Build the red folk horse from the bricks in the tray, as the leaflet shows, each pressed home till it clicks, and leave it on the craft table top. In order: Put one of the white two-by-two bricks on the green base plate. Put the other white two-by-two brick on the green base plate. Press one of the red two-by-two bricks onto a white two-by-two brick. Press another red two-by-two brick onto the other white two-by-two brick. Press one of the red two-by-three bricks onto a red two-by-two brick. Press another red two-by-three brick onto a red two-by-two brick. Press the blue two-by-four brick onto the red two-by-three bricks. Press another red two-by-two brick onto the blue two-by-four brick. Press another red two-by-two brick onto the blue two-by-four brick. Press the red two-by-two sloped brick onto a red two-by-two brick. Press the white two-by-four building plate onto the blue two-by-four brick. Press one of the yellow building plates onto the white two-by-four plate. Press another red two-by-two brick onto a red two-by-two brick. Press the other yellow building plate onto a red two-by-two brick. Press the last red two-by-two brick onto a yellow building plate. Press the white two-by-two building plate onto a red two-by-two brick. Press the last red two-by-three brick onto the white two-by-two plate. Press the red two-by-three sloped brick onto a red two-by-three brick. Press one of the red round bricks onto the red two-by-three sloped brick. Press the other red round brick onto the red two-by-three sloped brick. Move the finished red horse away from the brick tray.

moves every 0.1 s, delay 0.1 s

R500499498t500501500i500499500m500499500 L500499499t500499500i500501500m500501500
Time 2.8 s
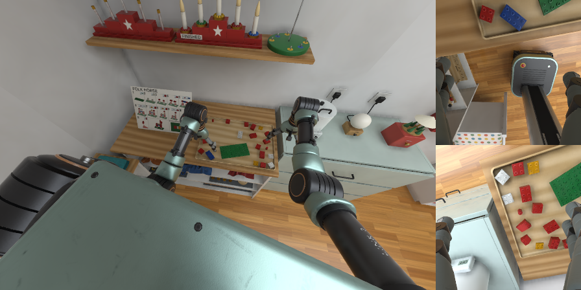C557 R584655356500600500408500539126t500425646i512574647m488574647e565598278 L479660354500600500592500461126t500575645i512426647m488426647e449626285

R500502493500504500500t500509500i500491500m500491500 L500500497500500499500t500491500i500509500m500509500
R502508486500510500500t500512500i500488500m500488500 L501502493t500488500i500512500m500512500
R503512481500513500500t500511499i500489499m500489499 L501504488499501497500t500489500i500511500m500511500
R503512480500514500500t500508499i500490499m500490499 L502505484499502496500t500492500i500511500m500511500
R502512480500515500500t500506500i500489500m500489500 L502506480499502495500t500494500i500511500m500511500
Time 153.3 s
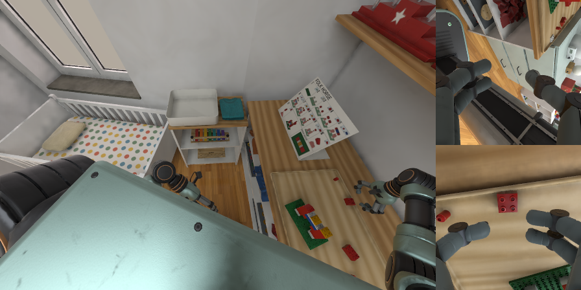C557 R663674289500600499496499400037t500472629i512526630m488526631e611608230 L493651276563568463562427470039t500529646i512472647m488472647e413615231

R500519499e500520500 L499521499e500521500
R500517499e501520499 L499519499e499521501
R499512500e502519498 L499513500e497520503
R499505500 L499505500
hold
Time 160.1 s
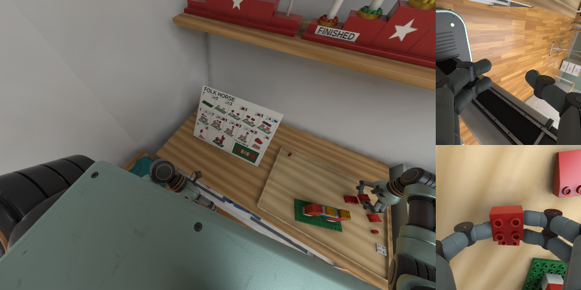C557 R663671289500600500496500400026t500478629i512520630m488520630e612607228 L493649276563568463562427470039t500529646i512472647m488472647e413615231

R493494495500485500500
R486489494500470500500
R483487493500466500500
R483486492500465500500
R484487492500465500500
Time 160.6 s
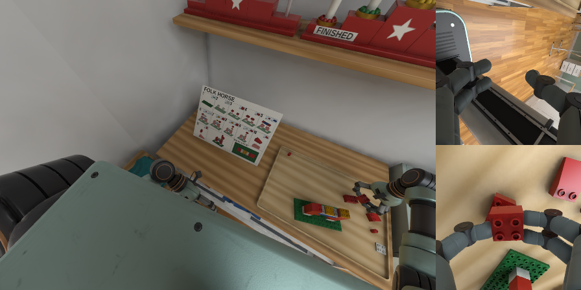C557 R657666286500600500543500410026t500478629i512520630m488520630e611609221 L493649276563568463562427470039t500529646i512472647m488472647e413615231

R483487492500465500500
R483487492500465501500
R483487491500465501500
R484487492500465500500
R484487492500465500500
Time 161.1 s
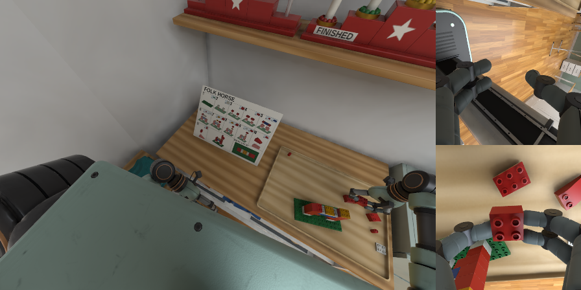C557 R648660282500600500590500456026t500478629i512520630m488520630e612608212 L493649276563568463562427470039t500529646i512472647m488472647e413615232

R484487492500465500500
R483488491500465501500
R483488491500465501500
R483488492500465500500
R483489492500465500500
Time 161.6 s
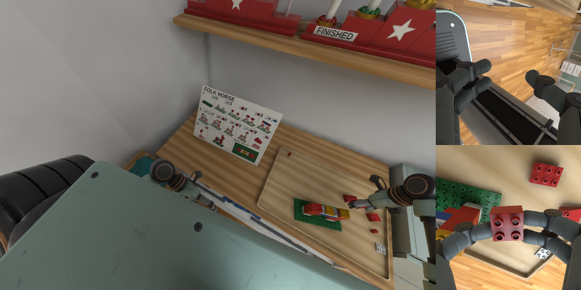C557 R639653278500600500598500521026t500478629i512520630m488520630e614606204 L493649276563568463562427470039t500529646i512472647m488472647e413615232

R484490492500465500500
R484490492500465500500
R483491492500465500500
R484491492499465500500
R484491492499466501500
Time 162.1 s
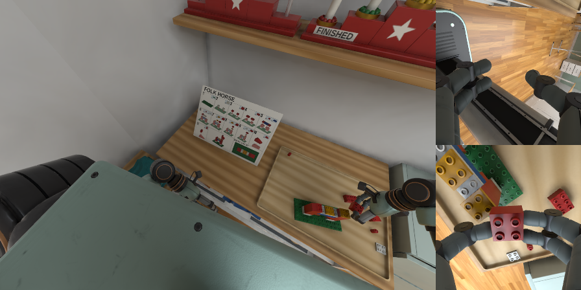C557 R631649274500600500563500578026t500478629i512520630m488520630e615602197 L493649276563568463562427470039t500529646i512472647m488472647e413615232

R486495493500471501500
R488498494500475500500
R491501496500481500500
R493502497500487500500
R496504498500494501500
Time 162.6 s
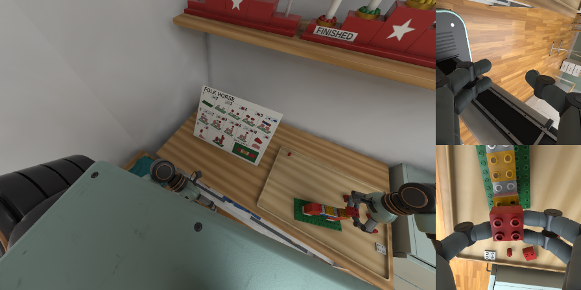C557 R625648271500600500526500597026t500478629i512520630m488520630e616600194 L493649276563568463562427470039t500529646i512472647m488472647e413615232

R499504499
R500502500500500500500
R499500500
hold
hold
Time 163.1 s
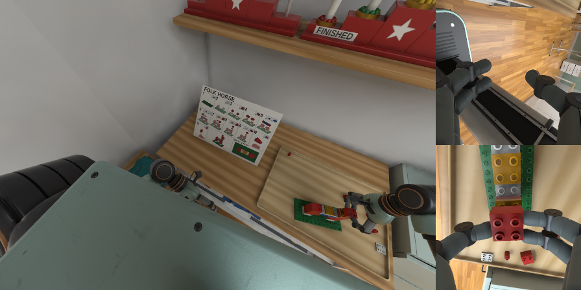C557 R625650271500600500524501597026t500478629i512520630m488520630e615601193 L493649276563568463562427470039t500529646i512472647m488472647e413615232

R499501500
R498503501
R498503501
R499502500
R499502500
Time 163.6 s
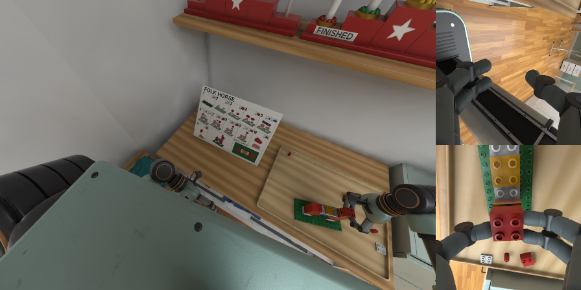C557 R625651272500600500524501597026t500478629i512520630m488520630e614603194 L493649276563568463562427470039t500529646i512472647m488472647e413615232

R499502500
hold
hold
R499502499
R499504499
R500505499
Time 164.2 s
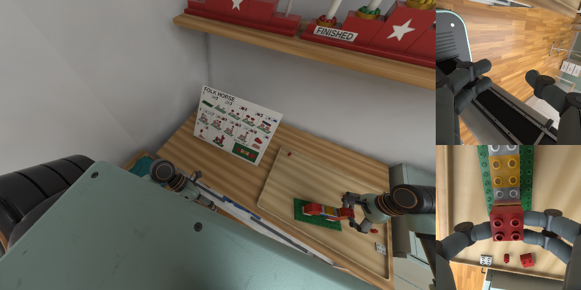C557 R625652272500600500524500597026t500478628i512520630m488521630e613603194 L493649276563568463562427470039t500529646i512472647m488472647e413615232

R500507499499500500500
R499507499
R500507499
hold
R500507499
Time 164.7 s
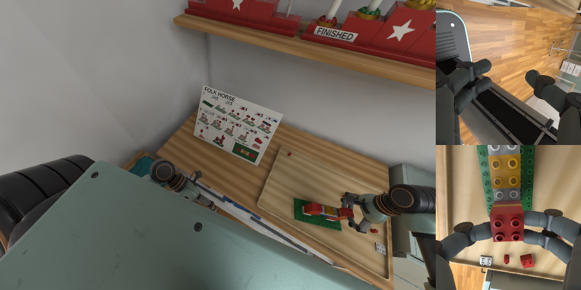C557 R625653272500600499524501597026t500477628i512521630m488521630e613605195 L493649276563568463561427470039t500529646i512472647m488472647e414615232

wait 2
R500504499t500507498i500493498m500493498
R500501499t500501500i500499500m500499500
R499500499t500498500i500501500m500501500
Rt500497500i500503500m500503500
Rt500497500i500504500m500504500
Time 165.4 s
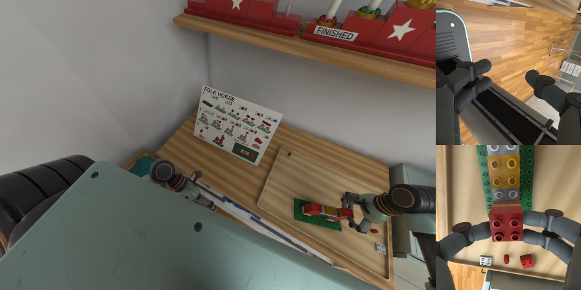C557 R624653272500600499524501597030t500475628i512522630m488522630e612604195 L493649276563568463562427470039t500529646i512472647m488472647e413615232

R499498499t500495501i500506500m500507500
R500487499t500497500
R501476499t500498501i500504501
R506476495500495500500
R513481490500490500500
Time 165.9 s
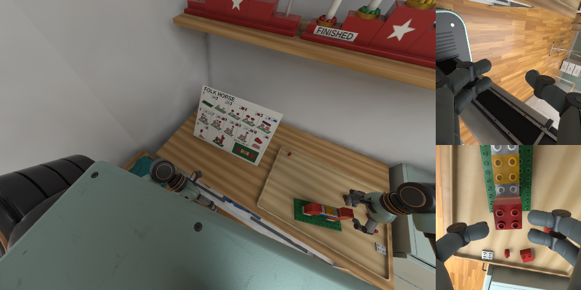C557 R626646271500600499521501598041t500471629i512528631m488529630e618597193 L493649276563568463562427470039t500529646i512472647m488472647e413615232

R521491485500485500500
R527502482501481500500
R533515478501476500500
R538525475501473500500
R539533475501472500500
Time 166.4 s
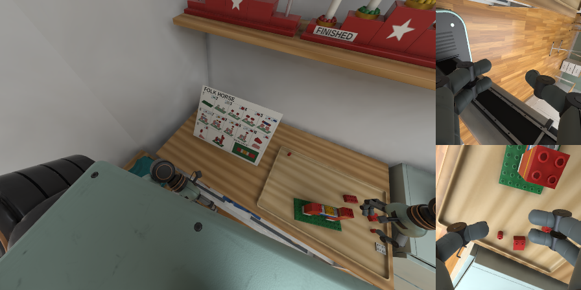C557 R642650260500600500483501599041t500471629i512529631m488529630e630566187 L493649276563568463562427470039t500529646i512472647m488472647e413615232

R538537477500473500500
R533538479500477500500
R526534483501481500500
R518527487500485499500
R512521491500489499500
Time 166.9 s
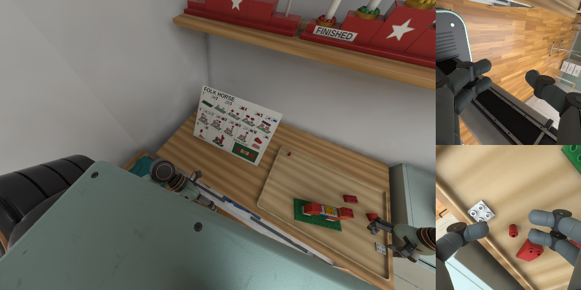C557 R658669250500600500446499584041t500471629i512529631m488529630e623582185 L493649276563568463562427470039t500529646i512472647m488472647e412615232

R506513496500494499500
R501507499
hold
R498500500
hold
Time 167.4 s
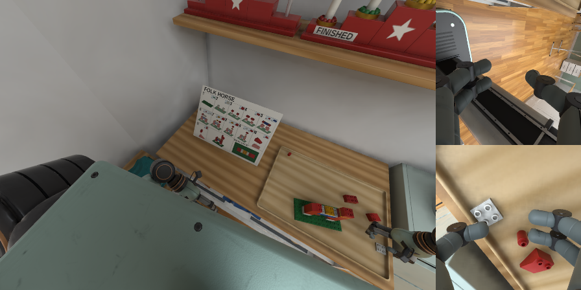C557 R660673249500600500441500581041t500471629i512529631m488529630e621587185 L493649276563568463562427470039t500529646i512472647m488472647e413615232

hold
R499508501
R498517501
R498515501
R498509500
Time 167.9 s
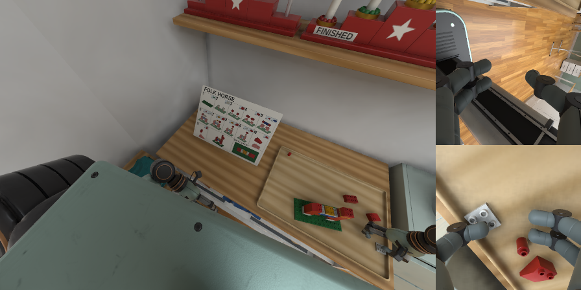C557 R660678249500600500441500581041t500471629i512529631m488529630e618593187 L493649276563568463562427470039t500529646i512472647m488472647e413615232

R498505500
Rt500499502
R494503498500501501500
R490503497t500499504
R487503495t500498504
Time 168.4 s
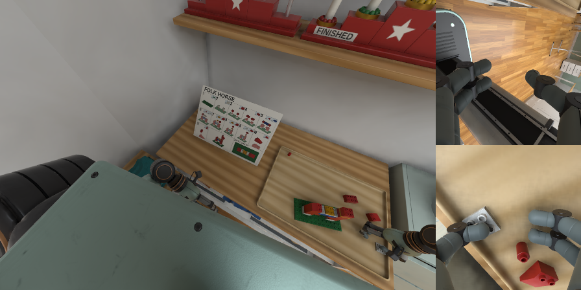C557 R659679249501600500442501581040t500472627i512529631m488529630e618593186 L493649276563568463562427470039t500529646i512472647m488472647e413615232

R486503495
R491503496t500497504
hold
R498500498t500496505
R498496498
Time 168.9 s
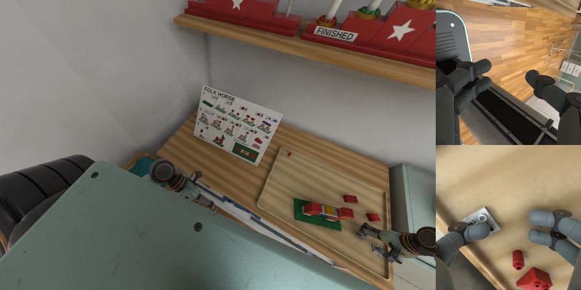C557 R656678248501600500442501581040t500472629i512529631m488529630e619591184 L493649276563568463562427470039t500529646i512472647m488472647e413615232

R499494497500505501500
R500493497500511501500
R501492496501517500500t500499500
R502492495501522500500t500501498
R503493494500528500500t500502497
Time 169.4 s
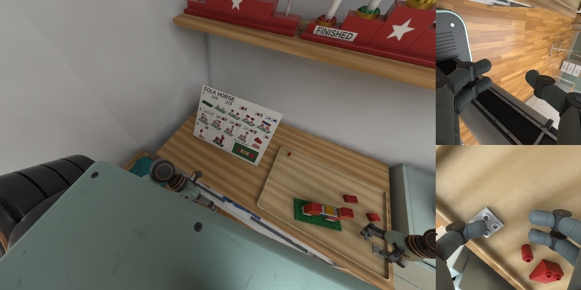C557 R656675246500600500463500593043t500469632i512529631m488529630e621584182 L493649276563568463562427470039t500529646i512472647m488472647e413615232

R504494493500533500500
R504495493500535500500
R504495493500535500500
R503495494500531500500
R503496495500525500500
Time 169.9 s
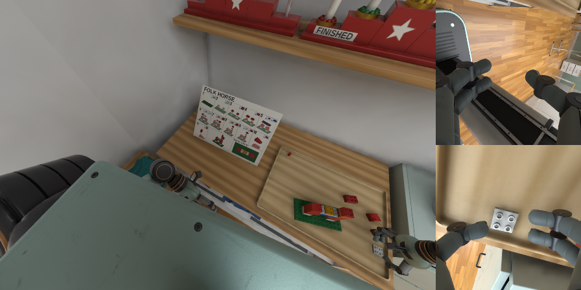C557 R659673242500600500524500597041t500470630i512529631m488529630e625576181 L493649276563568463562427470039t500529646i512472647m488472647e413615232

R502497496500519500500
R501497497500513500500
R500498498500507500500
hold
hold
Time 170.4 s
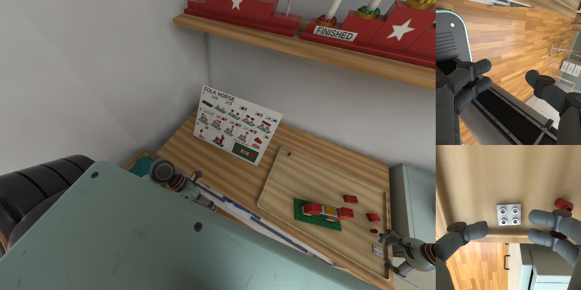C557 R660672241500600500544500590041t500470630i512529631m488529630e626573182 L493649276563568463562427470039t500529646i512472647m488472647e413615232

R501503499500501500500
R502509499
R502513500
R500515500
R499513500
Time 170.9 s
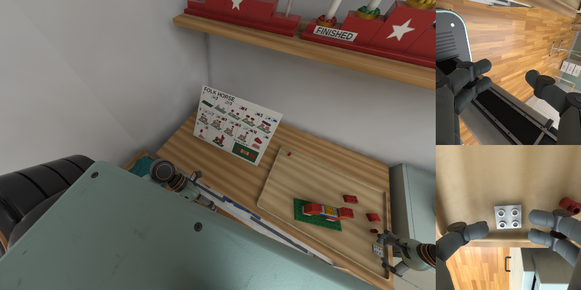C557 R661678241499600500545500589041t500470630i512529631m488529630e621584182 L493649276563568463562427470039t500529646i512472647m488472647e413615232

R499509500
R499504500
hold
hold
Rt500505499i500495500m500495500
hold
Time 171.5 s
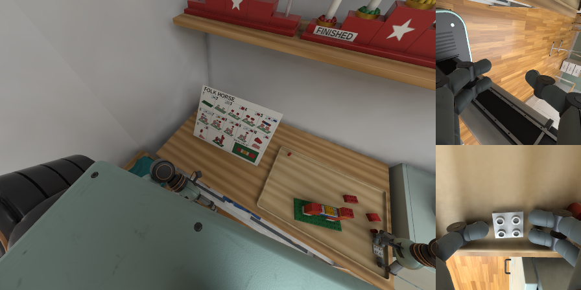C557 R661681241500600500545500589040t500471630i512528631m488528630e620587182 L493649276563568463562427470039t500529646i512472647m488472647e413615232

Rt500504500i500495500
Rt500503500i500495500m500495500
Ri500495500
Rt500502500i500495500m500495500
Rt500498500i500500499m500499500
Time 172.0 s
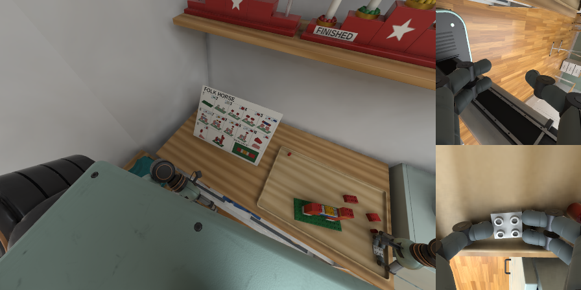C557 R661681241500600500545500589028t500476630i512520631m488521630e620587182 L493649276563568463562427470039t500529646i512472647m488472647e413615232

Rt500501499i500499499
Rt500504498i500497499m500498499
Rt500506497i500495498m500496498
Rt500505498
Rt500503499i500496499m500497499
hold
Rt500503500i500497500m500498500
hold
R497491503
R495475508500499500500
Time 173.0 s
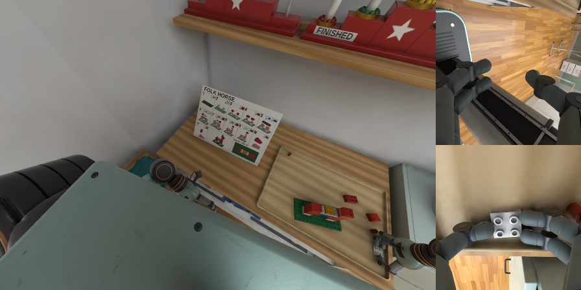C557 R660679242500600500545500589025t500477629i512519631m488520630e621586182 L493649276563568463562427470039t500529646i512472647m488472647e413615232

R491465515500498500500t500504499i500496499m500497500
R486463522500497500500
R481464529500496500500t500505498i500495498m500496499
R476467534500496500500t500506497i500494497
R472467535500495500500
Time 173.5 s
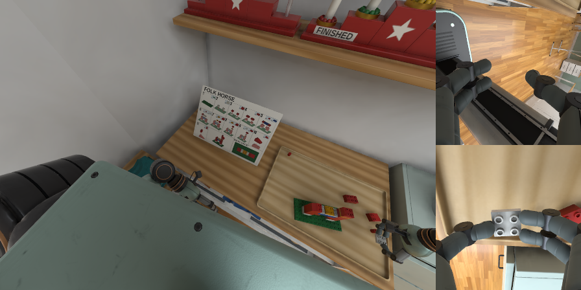C557 R652661255500600500539500592025t500477630i512519631m488519631e626575184 L493649276563568463562427470039t500529646i512472647m488472647e413615232

R469468531500495500500t500508497i500493497m500495498
R465469527500495500500
R461470523500495500500
R461474519500495500500
R465483514500495500500
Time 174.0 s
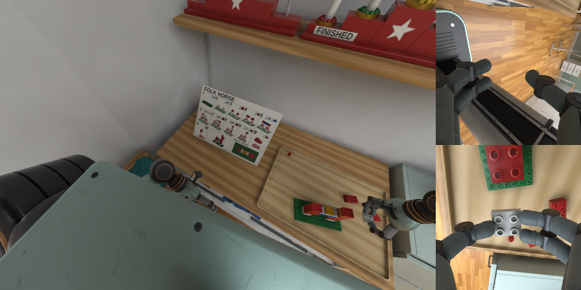C557 R634645269501600500530500595025t500477630i512519631m488519631e623587190 L493649276563568463562427470039t500529646i512472647m488472647e413615232

R471491510
R479497506500498501500
R486501503
R493506501500499500500
R498506500
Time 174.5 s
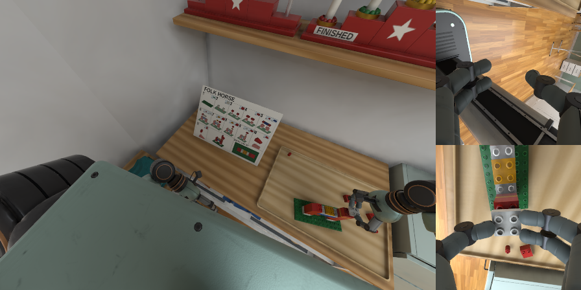C557 R624644272500600500526500597025t500477630i512519631m488519631e617599194 L493649276563568463562427470039t500529646i512472647m488472647e413615232

hold
R499500499
hold
hold
R499501500500499500500
R499503500499498500500
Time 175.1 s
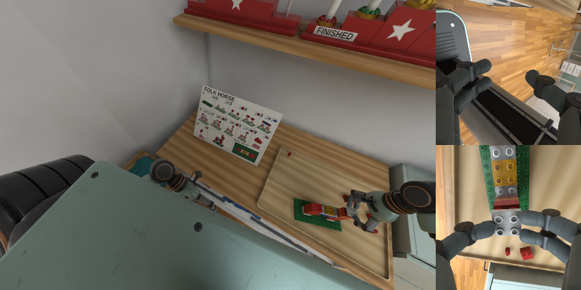C557 R624645272500600500526500597025t500477630i512519631m488519631e616599194 L493649276563568463562427470039t500529646i512472647m488472647e413615232

R499503500
R499502500
R499502499
R499502499
hold
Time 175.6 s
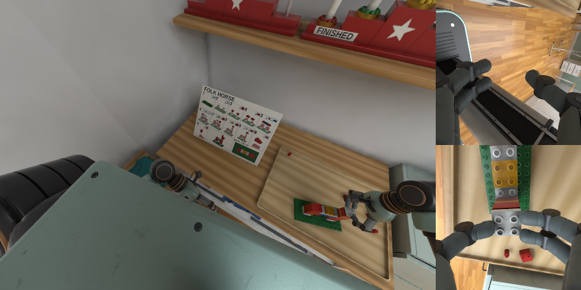C557 R624647272500600499524501597025t500477630i512519631m488519631e615602195 L493649276563568463562427470039t500529646i512472647m488472647e413615232

hold
R499503499
R499504499
R499506499
R499507499
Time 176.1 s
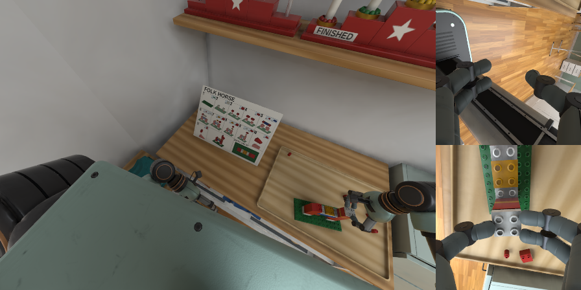C557 R624647272500600499524501597025t500477630i512519631m488519630e615602195 L493649276563568463562427470039t500529646i512472647m488472647e413615232

R499507499
R499508499
hold
hold
R499504499t500506498i500494499m500495499
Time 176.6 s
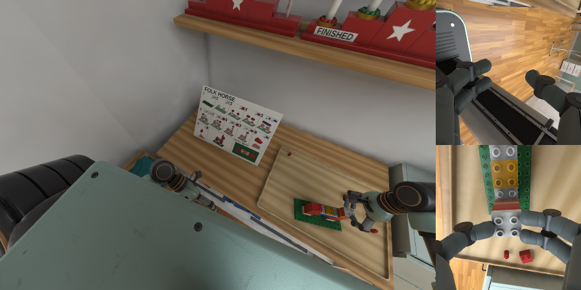C557 R624648273501600499524500597025t500477629i512519630m488519630e614603196 L493649276563568463561427470039t500529646i512472647m488472647e413615232

R499500499t500502500i500498500m500498500
Rt500499500i500501500m500501500
Rt500498500i500502500m500502500
R499500499t500496500i500504500m500504500
Rt500495500i500505500m500505500
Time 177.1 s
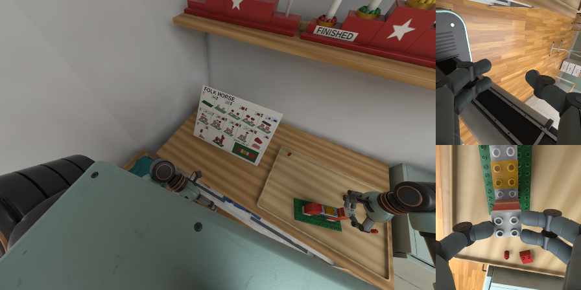C557 R623648272500600499524501597029t500475630i512521630m488521630e614602195 L493649276563568463562427470039t500529646i512472647m488472647e413615232

Rt500490502i500513503m500513503
Rt500489507i500514507m500514507
hold
hold
Rt500500499i500502501
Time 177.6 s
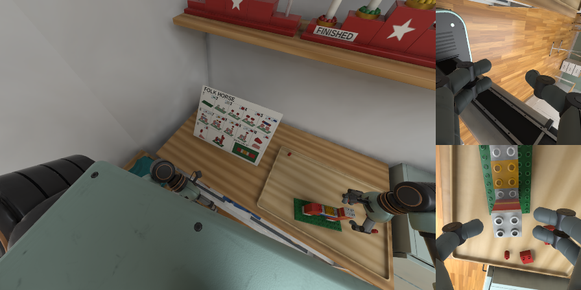C557 R623648272500600499524501597057t500462636i512536637m488536637e614603195 L493649276563568463562427470039t500529646i512472647m488472647e413615232

Rt500495503i500506504m500506504
Rt500484509i500517509m500517509
Rt500471510i500529509m500529509
Rt500470506i500526506m500526506
Rt500481502
Rt500492499i500510499m500510499
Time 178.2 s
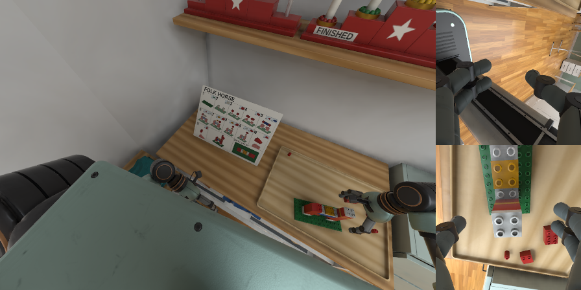C557 R623648272500600499524501597120t500431647i512567647m488567647e614603195 L493649276563568463562427470039t500529646i512472647m488472647e413615232

Rt500497499i500505499m500505499
hold
R500498500t500503500i500496500m500496500
R501494501t500512500i500488500m500488500
R503489501500499500500i500488500m500488500
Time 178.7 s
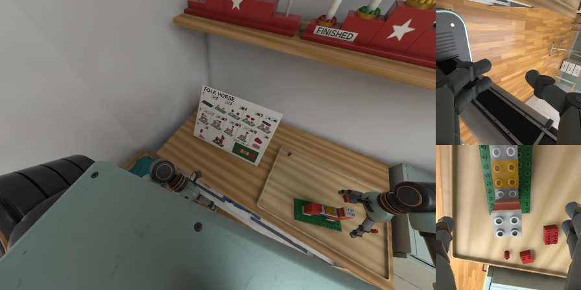C557 R624648272500600499524501597125t500428646i512570647m488570647e614602195 L493649276563568463562427470039t500529646i512472647m488472647e413615232

R505491503t500509499i500489499m500489499
R507496504t500506500i500489500m500489500
R510503506501499500500t500506500i500488500m500488500
R512507507t500506500i500488500m500488500
R512510507500499500500t500507500i500488500m500488500
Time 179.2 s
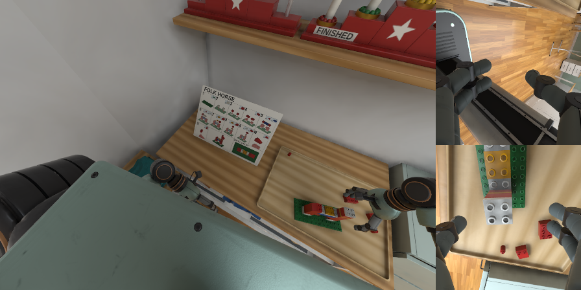C557 R628646275500600500523500597091t500443646i512551647m488551647e615603199 L493649276563568463562427470039t500529646i512472647m488472647e413615232

R512510507t500507499i500488500m500488500
R512510507500498499500t500508499i500495500m500495500
R512509507t500509500i500495500m500495500
R512509507500499500500t500510500
R513509507500499500500t500500501i500499500m500499500
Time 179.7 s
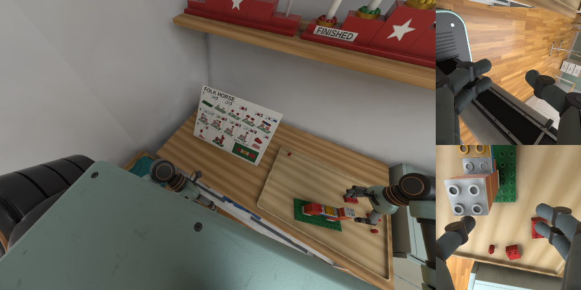C557 R635652279500600499521501598067t500455645i512539647m488539647e612607205 L493649276563568463562427470039t500529646i512472647m488472647e413615232

R512509507t500502500i500496500m500496500
R512509506501499499500t500503500i500499500m500499500
R512510506501498499500
R512509507t500501500
R512509507500499500500t500504500i500497500m500497500
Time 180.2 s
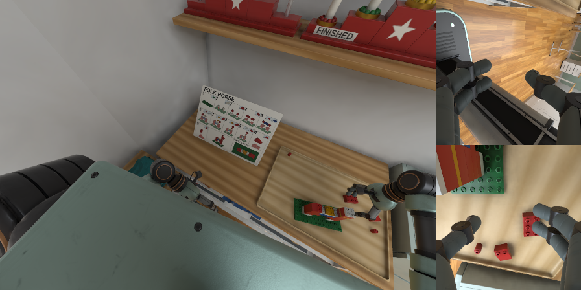C557 R642658283500600500518500598060t500459646i512536647m488537647e610610212 L493649276563568463562427470039t500529646i512472647m488472647e413615232

R512509507500499500500t500502500i500501500m500501500
R512509507500499499500t500502500i500501500m500501500
R511509507
R512509506501499500500
R512509506501498500500
